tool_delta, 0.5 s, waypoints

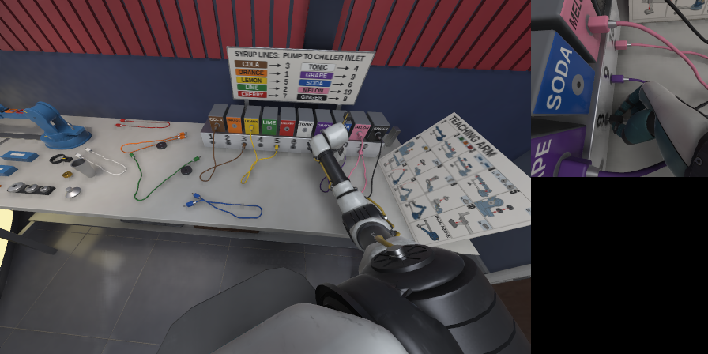R 299 557 633, -24 69 68, 84 49 -21, 0, tips 12 38 123, 16 61 126, 7 45 63, -10 43 55, -22 42 51. Base. Head -25 48. Camera 600, 1 76 65, 100 -1 0

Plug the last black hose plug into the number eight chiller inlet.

R506494505496500506500t507534482i507463481m500500500r500500500l501499501 B500500500
